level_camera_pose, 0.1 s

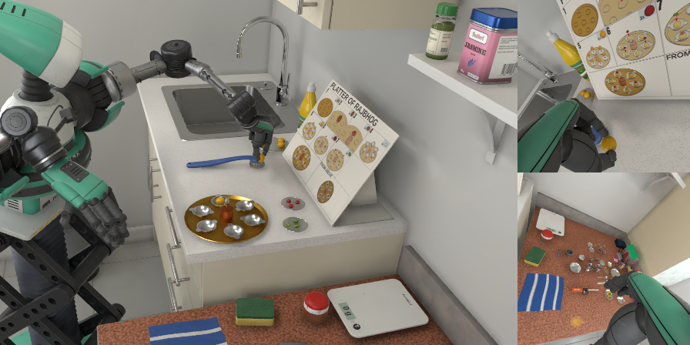R -264 564 760, 0 100 0, 96 0 -28, 96, tips 15 -12 123, 21 106 124, 4 106 125, -13 107 122, -28 104 102. L 52 730 1388, 0 100 2, -53 2 -85, 11, tips 15 -27 124, 15 -63 125, 6 -43 73, -10 -40 64, -21 -39 58. Base. Camera 813, 3 50 87, 100 -6 0
R434641440500600500596500472096t500500500i500500500m500500500r500500500l500500500 L513683597500600502447502415011t500500500i500500500m500500500r500500500l500500500 B500500500

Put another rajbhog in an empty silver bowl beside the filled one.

L510683584500600502441502419008t500498499i500502500l500500501
